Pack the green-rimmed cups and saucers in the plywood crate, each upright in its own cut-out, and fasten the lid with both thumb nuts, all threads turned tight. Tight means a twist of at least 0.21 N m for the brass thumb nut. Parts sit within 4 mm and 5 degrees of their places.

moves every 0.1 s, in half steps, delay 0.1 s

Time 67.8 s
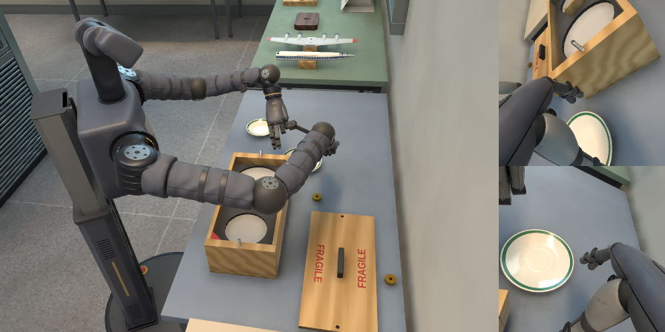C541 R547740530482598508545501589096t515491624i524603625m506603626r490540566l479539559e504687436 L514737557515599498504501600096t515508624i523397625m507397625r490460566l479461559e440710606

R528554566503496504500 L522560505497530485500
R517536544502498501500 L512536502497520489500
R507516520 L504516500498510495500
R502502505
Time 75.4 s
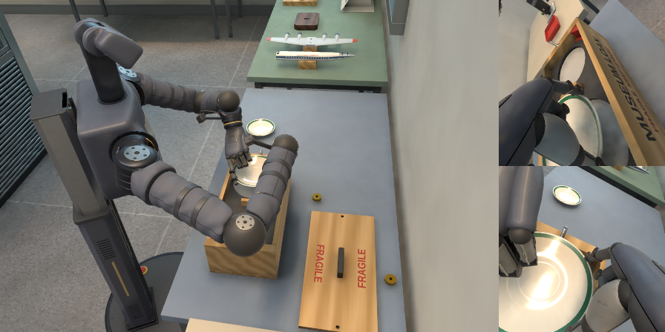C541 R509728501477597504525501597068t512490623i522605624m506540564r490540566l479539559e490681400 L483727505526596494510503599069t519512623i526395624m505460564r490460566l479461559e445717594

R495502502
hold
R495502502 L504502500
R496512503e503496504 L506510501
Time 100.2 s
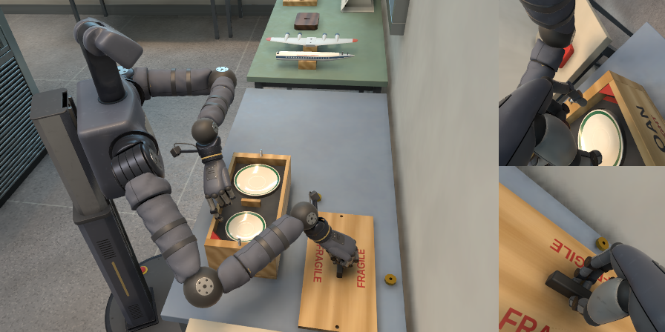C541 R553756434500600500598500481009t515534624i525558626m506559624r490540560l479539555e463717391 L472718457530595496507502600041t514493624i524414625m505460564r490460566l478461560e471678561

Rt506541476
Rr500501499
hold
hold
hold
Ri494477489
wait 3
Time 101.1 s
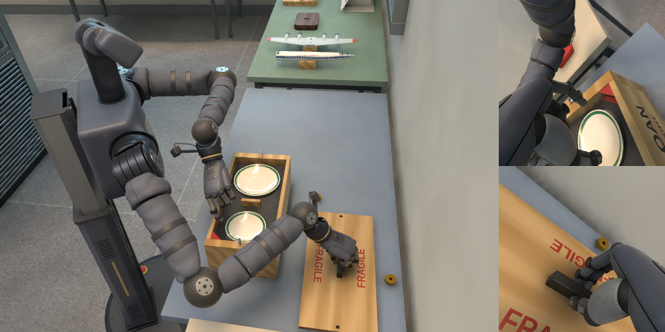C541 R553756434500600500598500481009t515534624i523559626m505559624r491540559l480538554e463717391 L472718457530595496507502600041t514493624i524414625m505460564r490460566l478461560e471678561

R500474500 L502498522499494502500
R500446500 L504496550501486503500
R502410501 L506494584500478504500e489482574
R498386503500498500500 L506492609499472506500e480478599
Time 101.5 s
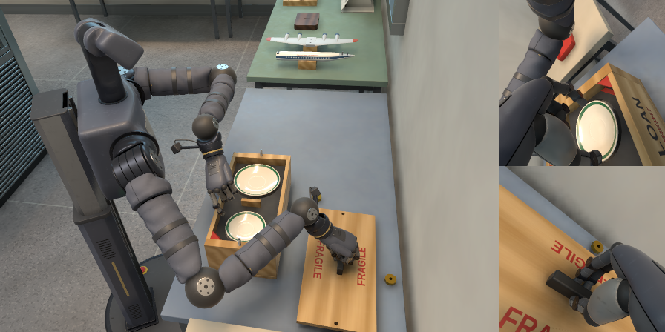C541 R553750433500600500598500481009t515535624i523559626m505559625r491540559l480538554e464715390 L473718464529596498500502600040t514493624i524414625m505460564r490460566l478461560e470678566

R491376509500488500500 L506490622501468507500
R481382514500476500500 L506490625500466509500
R470400520500462500500 L508490626500464509500
R463418525500448500500 L508490626500464509500
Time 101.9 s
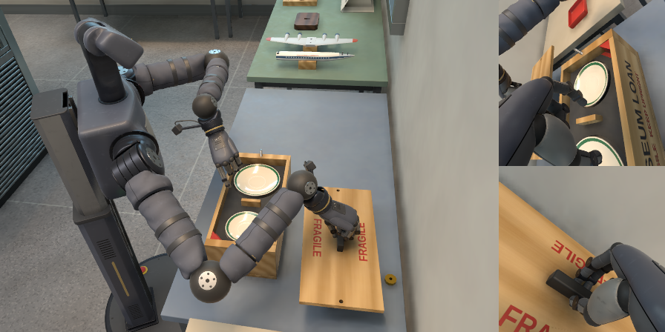C541 R550725436500600500600500493009t515535624i523559626m505559625r491540559l480538554e469707388 L475716490523597503475503597040t514493624i524414625m505460564r490460566l478461560e464675589

R458436530500442500500 L508490626498466508500
R457450531500440500500 L508492626498466508500
R457464531500440500500 L510492627498466508500e406492595
R457472531500440500500 L510490627498466508500e400488582
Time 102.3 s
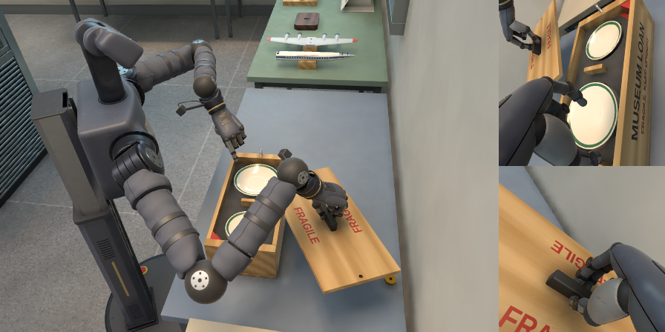C541 R542713442500600499593500536009t515535624i523559626m505559625r491540559l480538554e467700384 L477714518516598507451502587040t514493624i524414625m505460564r490460566l478461560e448675612

R457478531502438501500 L508490626498466508500
R457480531503438499500e503500499 L508492626496466507500
R457486531500440500500 L508494621497466505500
R459486532500440500500 L509490612497468505500e406490537
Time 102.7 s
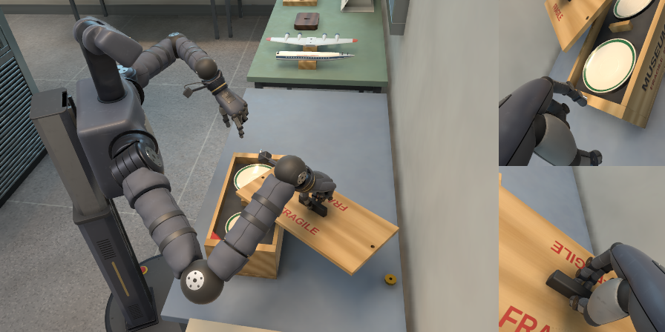C541 R532709449501600500567500574009t515535624i523559626m505559625r491540559l480538554e466698382 L479713545509599507430502571040t514493624i524414625m505460564r490460566l478461560e424674629

R459488532502440501500 L507492586497476505500
R456494530500440500500 L503496557498484503500
R457496529500440500500 L501498528
R458496530499440502500
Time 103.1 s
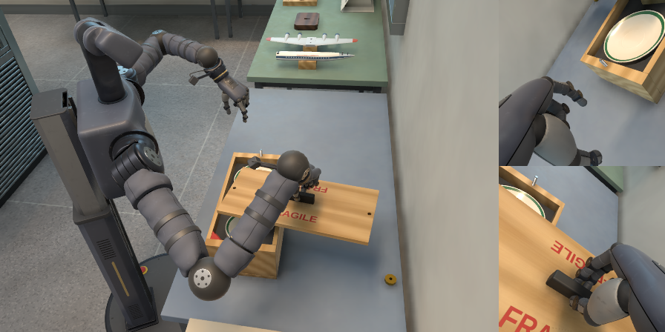C541 R523708456501600500527500596009t515535624i523559626m505559625r491540559l480538554e470700385 L480711562505600506419501559040t514493624i524414625m505460564r490460566l478461560e408673635

R459498532499440502500 L500500500
R459498532500440500500
R457500531500438500500e529506530
R456500530500438500500e529492523
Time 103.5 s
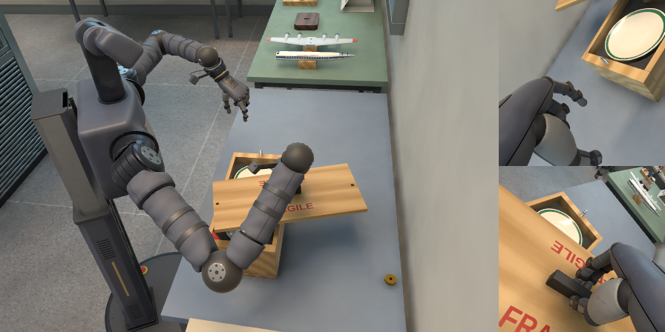C541 R515708463501600500482500598009t515535624i523559626m505559625r491540559l480538554e476703392 L480711562505600506419500559040t514493624i524414625m505460564r490460566l478461560e407673635

R456502530499440502500e528480516
R457504531499440502500e529470514
R457504531502440501500e529472518
R457504531502440501500e531478526
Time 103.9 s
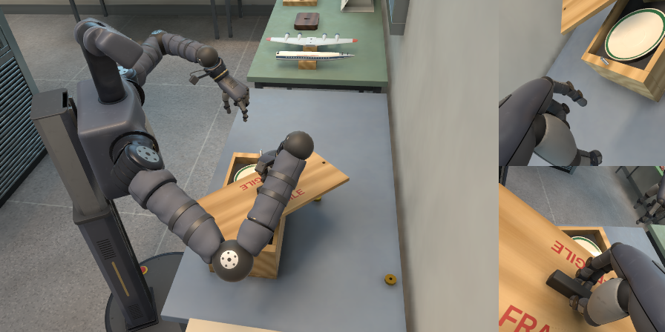C541 R505710469500600500439500580009t515535624i523559626m505559625r491540559l480538554e482699396 L480711562505600506419500559040t514493624i524414625m505460564r490460566l478461560e408673635

R457506531500440500500e534476530
R457508531500442500500e532474529
R460508531500444500500e533470535
R462508527500446500500e531474535
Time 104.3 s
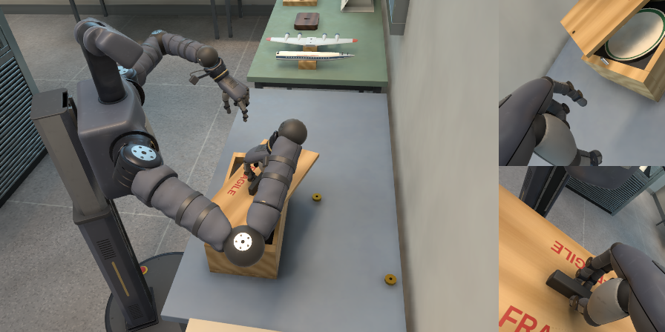C541 R496712476500600500411500545009t515535624i523559626m505559625r491540559l480538554e489694402 L480711562505600506419500559040t514493624i524414625m505460564r490460566l478461560e408673635

R470504520499458502500e525478530
R481502514499474502500e517478519
R489500508502488501500e508484507
Re502494501
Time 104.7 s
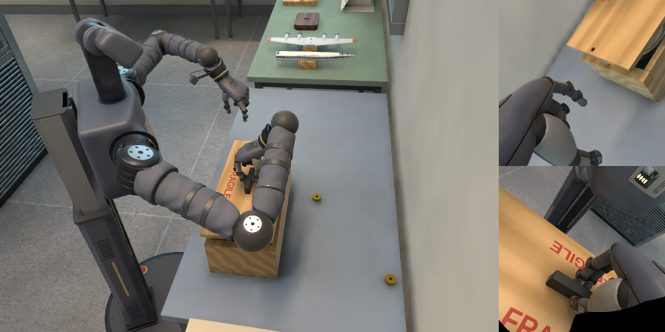C541 R491714480500600500402500519009t515535624i523559626m505559625r491540559l480538554e494689408 L480711562505600506419500559040t514493624i524414625m505460564r490460566l478461560e408673635

R499496497500500500500
hold
hold
R503496502499498506500
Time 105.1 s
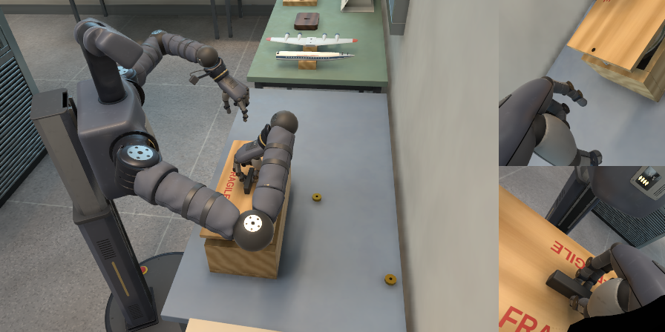C541 R491714480499600500402499518009t515535624i523559626m505559625r491540559l480538554e494688408 L480711562505600506419500559040t514493624i524414625m505460564r490460566l478461560e408673635

R505498503497494510500e508494511
R503498502
R502496501499498502500
hold
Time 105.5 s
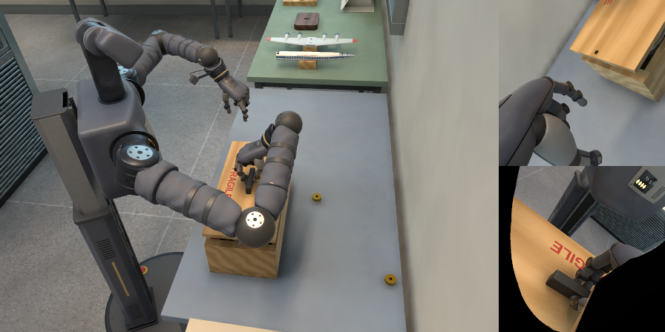C541 R491714481495600499401495516009t515535624i523559626m505559625r491540559l480538554e495688410 L480711562505600506419500559040t514493624i524414625m505460564r490460566l478461560e408673635

hold
hold
hold
R500498500
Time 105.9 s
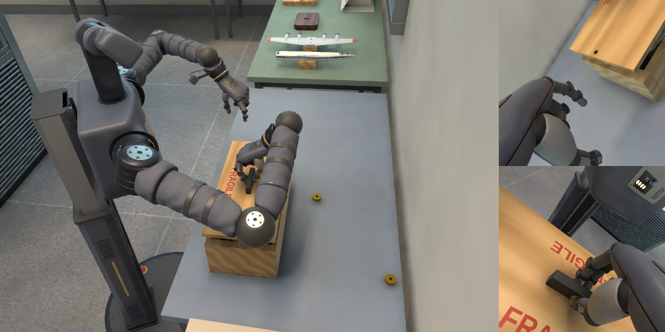C541 R491714481495600499401495515009t515535624i523559626m505559625r491540559l480538554e495688410 L480711562505600506419500559040t514493624i524414625m505460564r490460566l478461560e408673635

R497502501e499496497
R497506501500498500500e500492496
R500508500e500490496
R500508500e500490496
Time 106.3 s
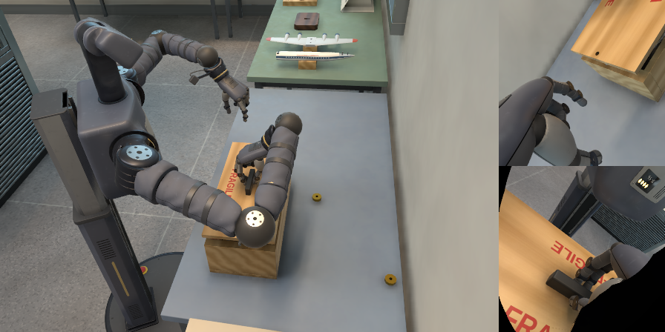C541 R491716481495600499401495514009t515535624i523559626m505559625r491540559l480538554e495687410 L480711562505600506419500559040t514493624i524414625m505460564r490460566l478461560e408673635

R500506500
R497506501
R497506501
R500508500
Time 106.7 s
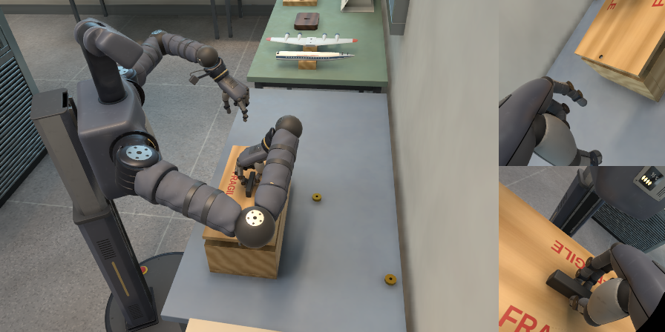C541 R491718481494600499401495514009t515535624i523559626m505559625r491540559l480538554e495686409 L480711562505600506419500559040t514493624i524414625m505460564r490460566l478461560e408673635

R500508500
R498506499
R498506499
R497508501
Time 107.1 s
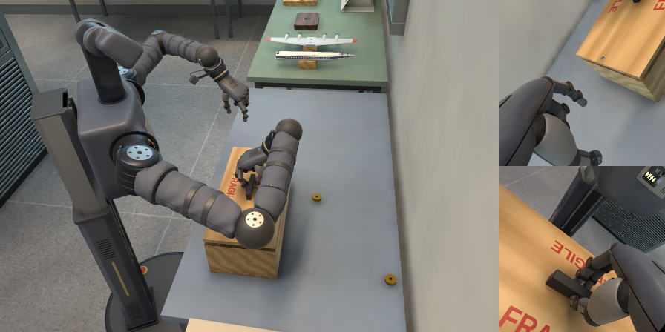C541 R491721481495600499401495515009t515535624i523559626m505559625r491540559l480538554e495687409 L480711562505600506419500559040t514493624i524414625m505460564r490460566l478461560e408673635

R499508502
R500506500
R500506500
R498506499
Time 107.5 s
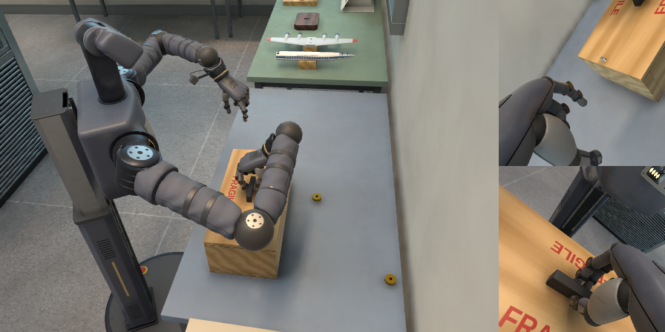C541 R491723481495600499401495514009t515535624i523559626m505559625r491540559l480538554e495688409 L480711562505600506419500559040t514493624i524414625m505460564r490460566l478461560e408673635

R498504499
hold
R500496500
hold
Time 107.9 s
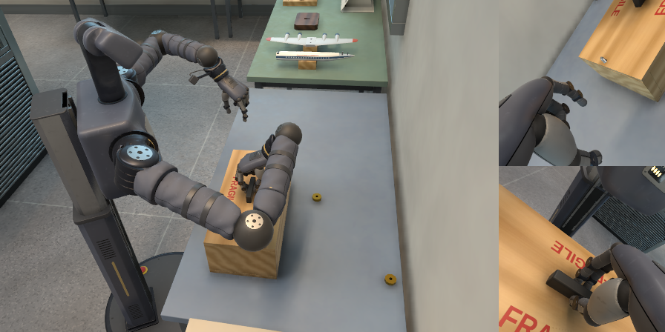C541 R491724481495600499401495514009t515535623i523559626m505559625r491540559l480538554e494689409 L480711562505600506419500559040t514493624i524414625m505460564r490460566l478461560e408673635

hold
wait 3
R499500502500502500500t504532484i497482492m500485492l500500501
Rt501512496i499494498m500495498l500500501
R500498500t500499500i501501500m500501500l501500500
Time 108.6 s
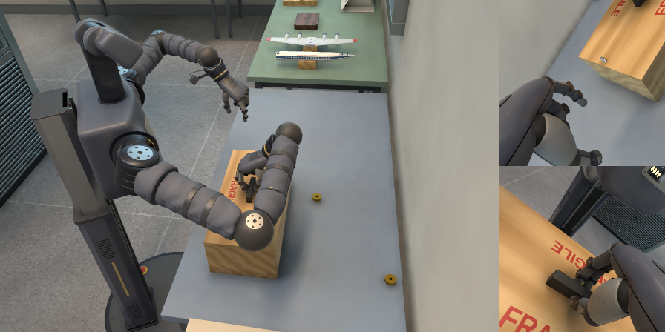C541 R491724481495600499401495515009t515535624i522559626m505559625r491540559l480538554e495689409 L480711562505600506419500559040t514493624i524414625m505460564r490460566l478461560e408673635

R500494500500498500500t501498500i501502500m500502500l500500499
R500480500t501497500i500503500m500503500
R498466499t500497500i500504500m500504500
R498462499t500493500i500507499m500507500r500500503l500500502
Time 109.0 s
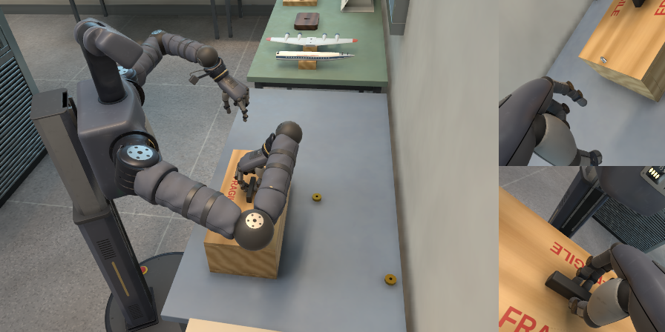C541 R491722481494600499401495514015t515532624i522562626m505562625r491540558l479538554e495688409 L480711562505600506419500559040t514493624i524414625m505460564r490460566l478461560e408673635

R500466500i501505499m501505500r500500504l500501504
R500480500
Rl500500503
Rr499500502
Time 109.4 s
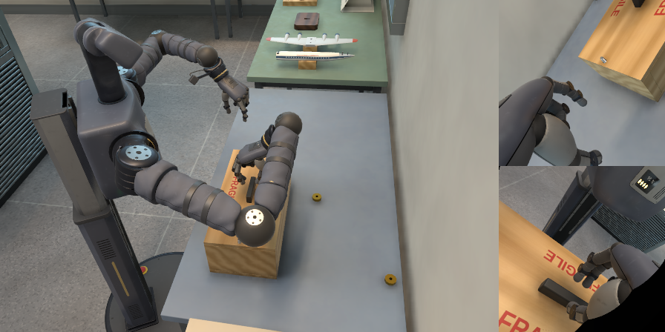C541 R491715481495600499401495514028t515525624i523568625m506568625r491540562l479539557e496686410 L480711562505600506419500559040t514493624i524414625m505460564r490460566l478461560e408673635

R500500500l500500502
R500496500t500496500i500505500m501505500r500500502 L501498498t501496500i500504500m500502516
R504480497500504500500r500500502 L509498491500502500500t501488500i500512500m500483552
R514466492500512500500r500500502 L521496482500504500500m501465557
R535474478501526498500 L536496468499506502500t501497500i500501500m501465538
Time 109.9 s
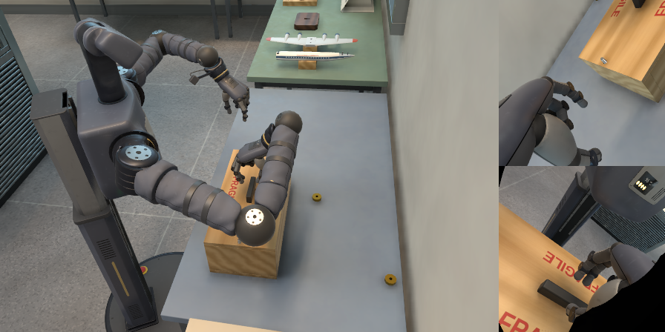C541 R491713480494600499401495515035t515522624i523572625m506572625r490540565l478539559e496685409 L481711561505600506420500560032t515488624i524420625m505463588r490460566l478461560e409673635

R554488464501542498500 L549494456499508502500t501485498i499506499m501487510r500500498l501500498
R569504454500554500500 L560496446499508502500t500498500i500502500m500494502r500500501l501500500
R576516450500558500500e464490446 L564496442499510502500t500499500m500498500r500500501
R576524450499560497500 L565498440497510501500m500496501l500500501
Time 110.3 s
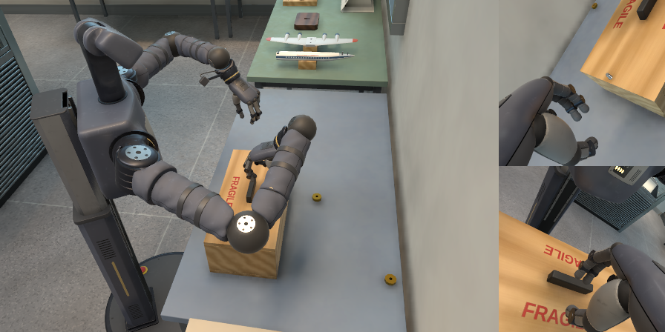C541 R502710474495600500410495543037t515521624i523573625m507573625r490540566l478539560e491683401 L491710553504600505423500564031t516476624i523427625m506431625r490460565l479461559e423674630

R575528452499560497500 L565500440497510501500t500502500
R575530452499560497500 L567504441498512499500e573500447
R576532450499560497500 L567506441498512499500e567496446
R576534450499560497500 L565510440497510501500
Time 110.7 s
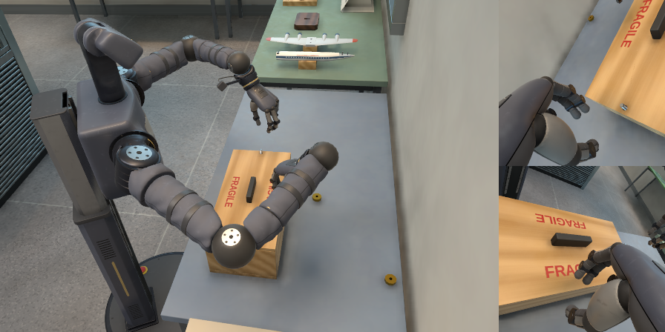C541 R519716463496600502438496579037t515521624i523573625m507573625r490540566l478539560e484682392 L505710539503600503429500570038t515480624i524426625m506427626r490460566l479461560e441674619

R576536450499560497500 L565514440497510501500
R577536451499560497500 L566518443499510502500
R576536453498560499500 L565522445499510502500
R576538453498560499500 L562530445498510499500
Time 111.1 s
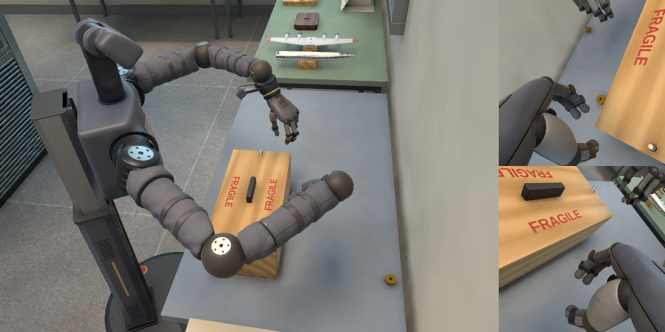C541 R536724452498600502479497598037t515521624i523573625m507573625r490540566l478539560e479683387 L520713526501600502435499576038t515480624i524426625m506427626r490460566l479461560e454675605

R575540455499560497500e494500494 L560534446498510499500
R574540454498562499500e493502496 L558542450498508499500
R575540452498562499500e499506502 L554550452498508499500
R576542453498560499500e507510508 L549562456500508500500
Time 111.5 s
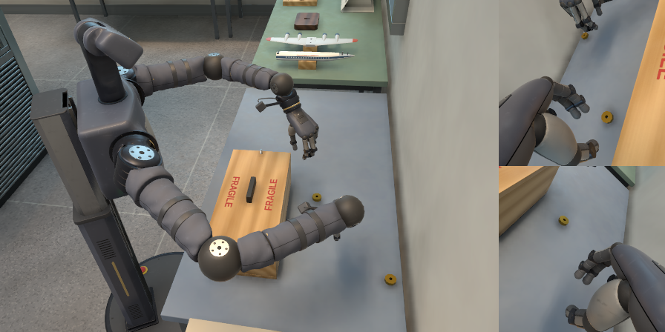C541 R552733441499600502526498597037t515521624i523573625m507573625r490540566l478539560e477683386 L533721514501600501440500580038t515480624i524426625m506427626r490460566l479461560e463680589

R577544456497560498500e516506513 L541570463499506502500
R577542456497560498500e515512518 L532578472500504500500
R575542455498560499500e521514523 L524580481498504499500e505524455
R573542458498558499500 L513574489e501520469
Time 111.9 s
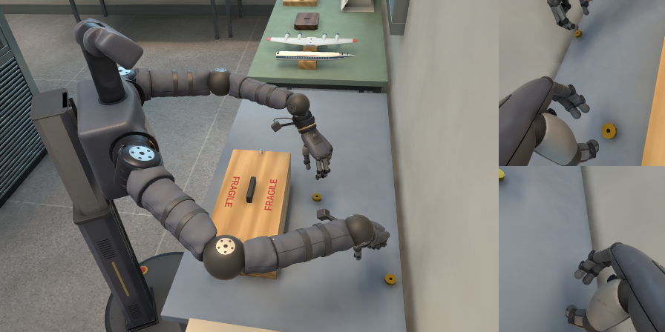C541 R569742430500600500566500575037t515521624i523573625m507573625r490540566l478539560e480686389 L542736506499600501445499583038t515480624i524426625m506427626r490460566l479461560e467687574

R569538463498554499500 L506562497
R551530474498542499500 L503546499
R534520484498528499500 L502530501
R517508494 L498514499
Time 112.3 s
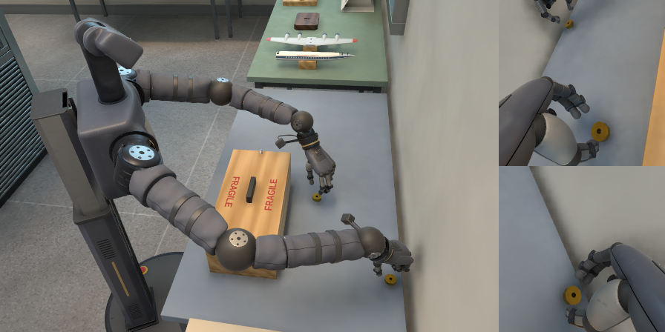C541 R583750421499600500590501544037t515521624i523573625m507573625r490540566l478539560e486688396 L544750504499600500446500584038t515480624i524426625m506427626r490460566l479461560e467692568

hold
hold
hold
hold
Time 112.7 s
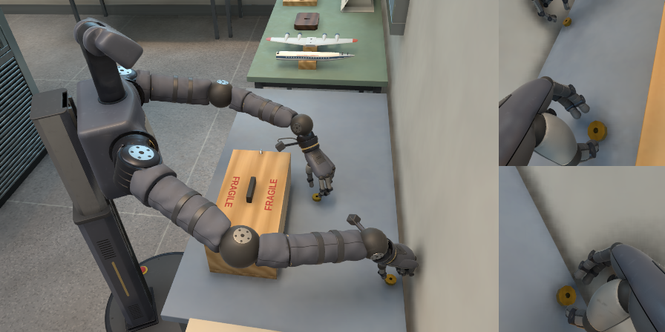C541 R586751420500600500592501540037t515521624i523573625m507573625r490540566l478539560e487689398 L544752504500600500446500584038t515480624i524426625m506427626r490460566l479461560e467693568

hold
R500518500500502500500 L499518502
R500536500 L499536502
R499542502 L500542500
R500536500 L501534498
